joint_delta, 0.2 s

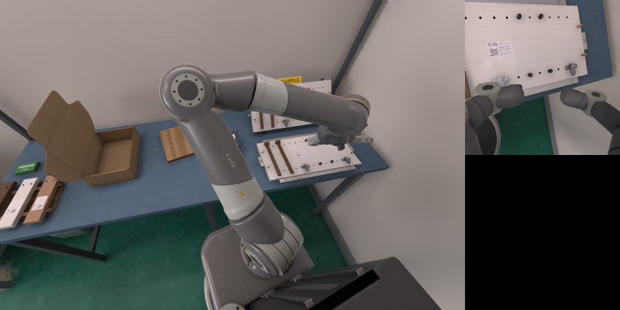R joints -25 50 -111 135 62 65 -34, 293 -418 223, 27 -50 -83, -39 -84 38, 40, tips 0 -33 158, 30 122 159, 0 30 160, -30 124 157. Torso joints 735. Base. Head -23 53. Camera 8 128 746, 56 -24 -79, -39 -92 0

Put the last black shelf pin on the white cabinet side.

R484493481511512496479499t500500500i500504496m500500500r500500500 B500500500 E501500
